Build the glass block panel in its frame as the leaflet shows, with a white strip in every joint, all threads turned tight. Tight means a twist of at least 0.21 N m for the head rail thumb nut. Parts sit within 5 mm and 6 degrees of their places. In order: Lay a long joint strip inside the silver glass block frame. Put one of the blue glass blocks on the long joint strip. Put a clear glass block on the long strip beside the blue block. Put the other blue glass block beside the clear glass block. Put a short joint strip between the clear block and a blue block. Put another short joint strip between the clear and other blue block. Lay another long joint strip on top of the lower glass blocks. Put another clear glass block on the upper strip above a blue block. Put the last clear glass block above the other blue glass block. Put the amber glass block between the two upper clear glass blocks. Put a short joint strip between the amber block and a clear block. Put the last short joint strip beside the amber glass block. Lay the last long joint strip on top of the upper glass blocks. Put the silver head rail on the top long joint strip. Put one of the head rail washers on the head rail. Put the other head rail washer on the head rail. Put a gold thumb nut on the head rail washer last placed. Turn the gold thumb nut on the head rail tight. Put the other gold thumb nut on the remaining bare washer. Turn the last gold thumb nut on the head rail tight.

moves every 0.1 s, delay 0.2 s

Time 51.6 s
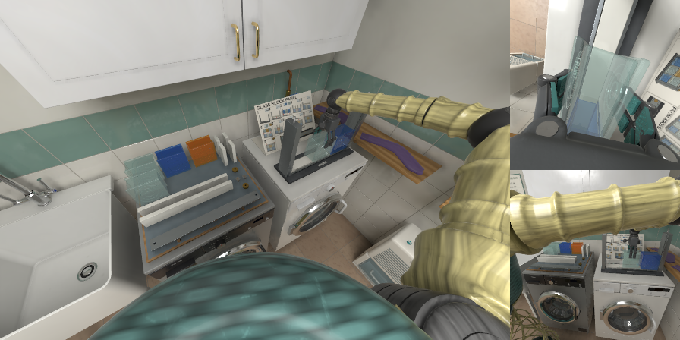C547 R595642437500600500452500587080e649556333 E492548

R498496498
hold
hold
R499500499500500500522
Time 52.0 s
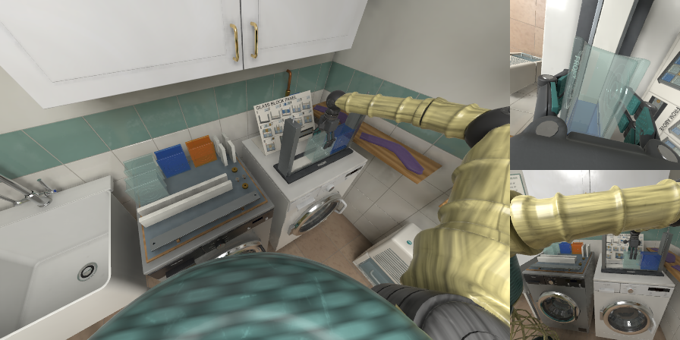C547 R595644437500600500451500587080e649556333 E492548

hold
R499499499
hold
hold
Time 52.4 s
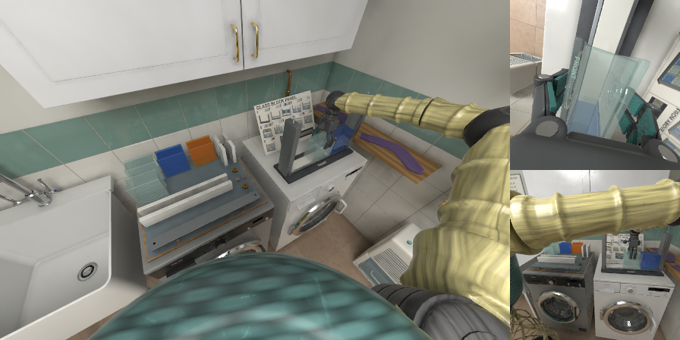C547 R595644437500600500451500587102e649556333 E492548

hold
R500498499
R499490499
R497480499e502495497
R491468496e502491496
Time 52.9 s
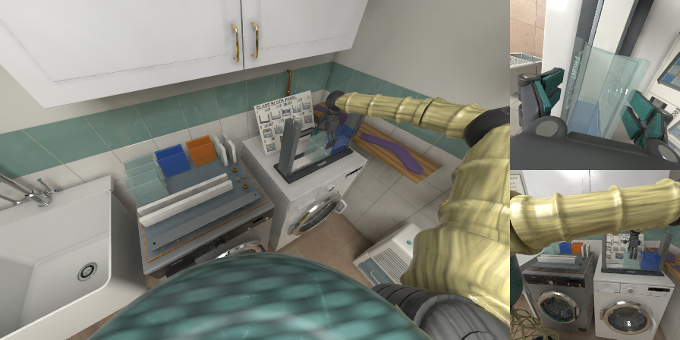C547 R595643437500600500451500587102e649555333 E492548

R485460492e501486496
R477455488499500499500e499483497
R471455485e496482500
R468456485498500499500e493480502
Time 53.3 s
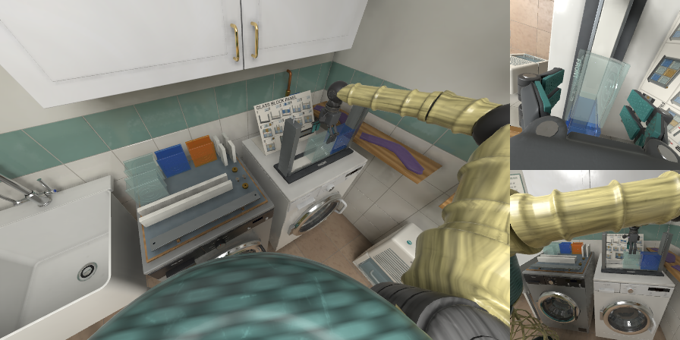C547 R590628435500600500452500587102e649550331 E492548

R466457484497500499500e491481504
R464459484497500499500
R462461484497499499500
R459463483497499498500
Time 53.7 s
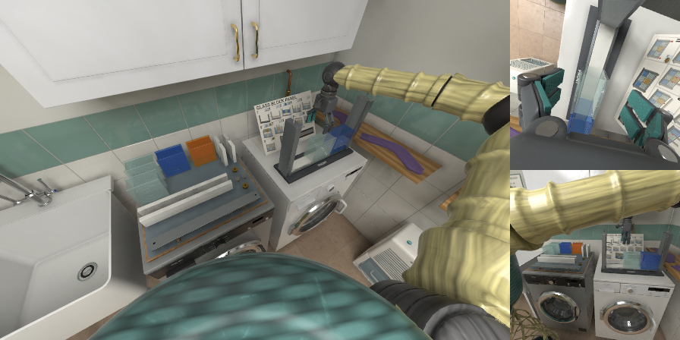C547 R577610428502600498452503588102e646541332 E492548

R457467482497500498500e481482511
R455473482e480485512
R452479481498501500500e479486512
R450487480e478488513
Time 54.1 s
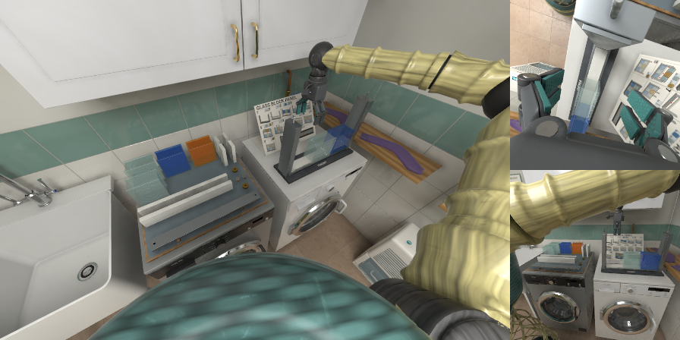C547 R559595421504600494451507587102e638533337 E492548

R448495480500502501500e479491513
R448502481501502502500e478494514
R448510482501502503500e478497515
R449517485501501504500e477501516
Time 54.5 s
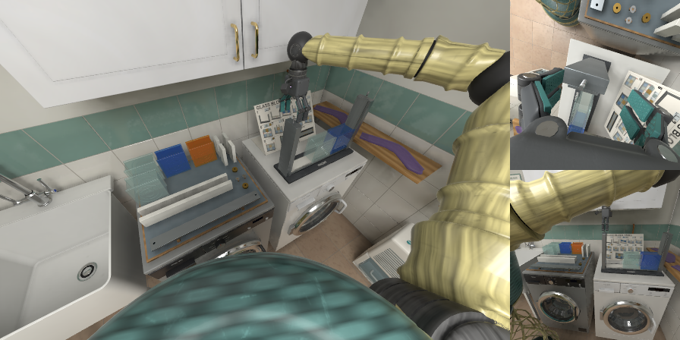C547 R537590412504600494453507588102e629528343 E492548

R450522488502500504503e478504516
R452527490503500504500e477508517
R453530492503500505500e477510517
R454533493502499505500e475512518
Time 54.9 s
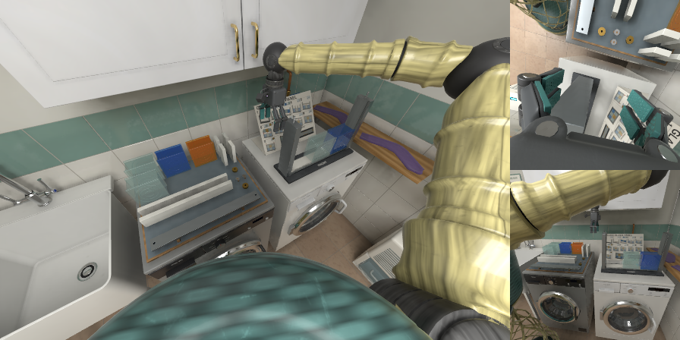C547 R515598406500600496454503589104e618529350 E492548

R455534495502499505500e474513518
R455534496503499505500e471514518
R455533496503499504500e471515517
R454531497502499503500e467514517
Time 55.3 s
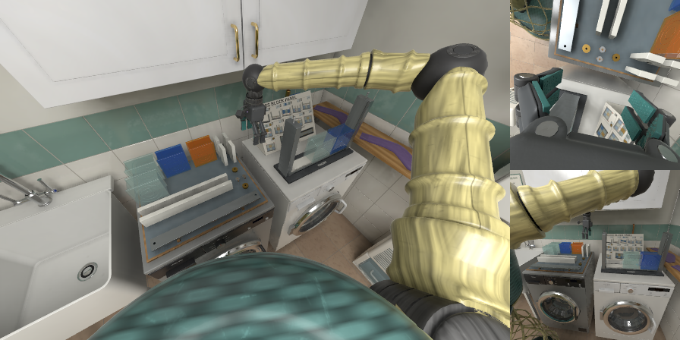C547 R495612404493600500453497588105e606534358 E492548

R452530498502500503500e462514517
R450527500501500503500e459514516
R449524501e456515515
R448519504500499502500e453516514
